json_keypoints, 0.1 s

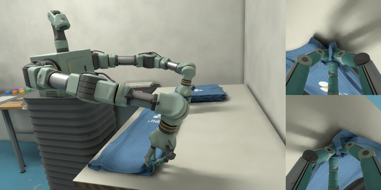R 569 -286 32, -39 0 -92, -92 0 39, 5, tips 0 -1 146, 11 12 147, -14 8 141. L 566 297 33, -26 0 -96, 96 0 -26, 4, tips 0 5 146, 5 -10 147, -11 -7 141. Base. Camera 796 -889 471, -35 90 -27, 93 33 -12
{"right": {"points": [615.9, -285.9, 142.8, 580.8, -285.8, 27.4, 557.4, -286.0, 37.3], "thumb": [0.0, -0.5, 146.5], "index": [10.7, 11.6, 146.9], "middle": [-13.5, 8.3, 141.1]}, "left": {"points": [597.4, 296.5, 148.6, 577.1, 296.6, 29.8, 554.2, 296.6, 36.1], "thumb": [0.0, 5.5, 145.6], "index": [5.3, -9.6, 147.0], "middle": [-11.2, -7.2, 140.8]}, "base": [0.0, 0.0, 0.000]}

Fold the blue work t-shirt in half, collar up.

{"right": {"points": [618.3, -285.9, 140.0, 589.2, -286.1, 22.2, 555.8, -286.3, 36.0], "thumb": [0.0, 24.0, 129.1], "index": [-20.2, -11.3, 122.6], "middle": [0.8, -0.2, 132.2]}, "left": {"points": [597.5, 296.2, 146.1, 586.0, 296.5, 25.3, 550.8, 296.4, 34.1], "thumb": [0.0, -16.3, 130.4], "index": [-23.6, 14.3, 120.0], "middle": [4.1, 2.3, 129.9]}, "base": [0.0, -0.1, 0.000]}
